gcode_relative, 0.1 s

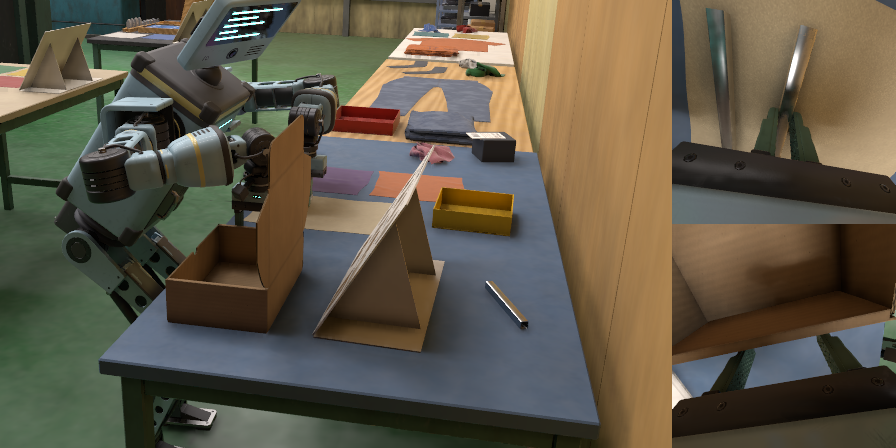R 412 -443 46, 0 0 -100, -100 -1 0, 76. L 429 -104 28, -1 0 -100, 100 0 -1, 16. Base. Camera 843 -1966 662, -16 93 -34, 98 18 3

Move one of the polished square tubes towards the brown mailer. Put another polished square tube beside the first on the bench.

T2 G91 G1 X0.7 Y0.3 Z-1.8 A0.0 B0.0 C0.0 S11.8
